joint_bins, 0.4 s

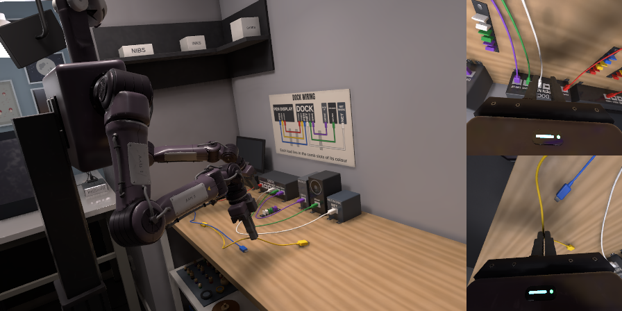R joints -19 22 -17 116 7 -88 71, 366 -242 85, 14 -20 -97, 82 57 0, 3. L joints 35 11 -39 61 -19 -57 58, 668 108 90, 50 3 -86, -7 100 0, 23. Torso joints 930. Base. Camera -182 -983 554, 56 80 -22, 79 -59 -15

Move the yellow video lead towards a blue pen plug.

108 146 111 132 139 147 144 0 128 128 128 128 128 128 128 53 128 128 128 128
